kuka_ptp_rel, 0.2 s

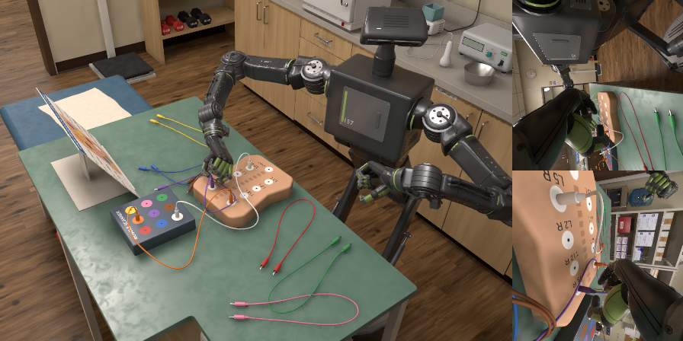R joints 61 78 -68 109 113 -34 -97, 503 -283 985, 72 5 -69, -6 100 1, 12, tips 17 28 106, 17 66 108, 6 43 74, -10 41 65, -21 40 58. L joints 54 64 -38 119 129 -74 -109, 365 146 1088, 44 -59 -68, 80 60 -1, 12, tips 18 -28 106, 18 -66 107, 7 -44 74, -10 -41 66, -21 -39 60. Torso joints 432. Base. Camera 1345 589 1989, -60 -50 -62, -64 77 1

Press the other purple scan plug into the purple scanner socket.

R: PTP_REL {A1 0.86, A2 2.48, A3 0.80, A4 2.97, A5 -0.36, A6 -0.68, A7 2.42}
R: GRIP(7.7)
R: SET_thumb({thumb_x 0.1, thumb_y 2.0, thumb_z -0.4})
R: SET_index({index_x 0.4, index_y -1.5, index_z -0.2})
R: SET_ring({ring_x 0.0, ring_y -1.1, ring_z 0.9})
L: PTP_REL {A1 -0.03, A2 0.08, A3 0.04, A4 0.11, A5 0.04, A6 0.05, A7 0.01}
L: GRIP(12.1)
